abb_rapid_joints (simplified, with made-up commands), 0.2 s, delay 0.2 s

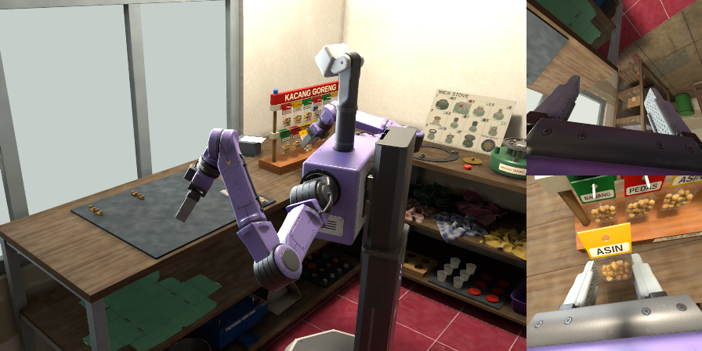R joints 95 130 97 128 59 77 -2, 355 -574 915, 57 -22 -79, -35 -94 1, 49. L joints 154 106 73 132 -33 -150 104, 355 444 1031, 47 17 -87, -34 94 0, 94. Torso joints 613. Base. Camera -320 1494 1621, 37 -85 -37, -92 -40 1
T_ROB_R: MoveAbsJ [95.4,129.5,96.6,127.6,59.4,76.7,-1.6], v10, fine, tool0;
T_ROB_R: g_MoveTo 48.7;
T_ROB_L: MoveAbsJ [153.8,106.4,72.8,132.3,-33.5,-149.5,103.8], v10, fine, tool0;
T_ROB_L: g_MoveTo 94.0;
Set_torso [612.8];
Set_base [0.0,0.0,0.0];

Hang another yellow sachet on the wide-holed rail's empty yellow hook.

T_ROB_R: MoveAbsJ [107.6,138.0,84.9,112.6,70.9,55.0,-20.9], v300, fine, tool0;
T_ROB_R: g_MoveTo 46.0;
T_ROB_L: MoveAbsJ [153.9,106.6,72.5,132.6,-33.9,-149.3,103.6], v10, fine, tool0;
Set_torso [614.5];
